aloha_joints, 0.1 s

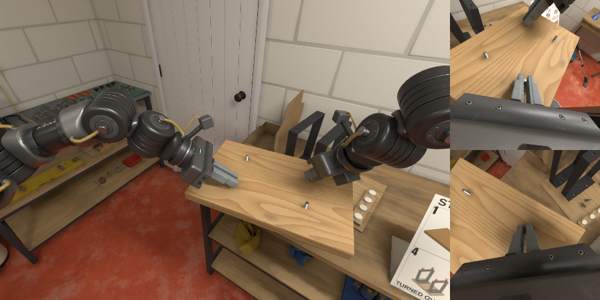R joints 114 32 -103 119 -61 -11 -34, 559 -122 356, 48 29 -83, 52 -86 0, 7. L joints 81 42 -68 119 -55 4 -91, 501 69 357, 16 -77 -61, -98 -20 0, 7. Torso joints 864. Base. Camera 133 18 724, 79 14 -60, 18 -98 0
[1.411, 0.736, -1.185, 2.072, -0.961, 0.067, -1.590, 0.06, 1.985, 0.554, -1.804, 2.079, -1.059, -0.198, -0.585, 0.06, 0.864, 0.000, 0.000, 0.000]

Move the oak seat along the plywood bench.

[1.414, 0.740, -1.183, 2.080, -0.962, 0.067, -1.584, 0.00, 1.991, 0.555, -1.803, 2.087, -1.064, -0.198, -0.577, 0.00, 0.864, 0.049, 0.000, -0.004]
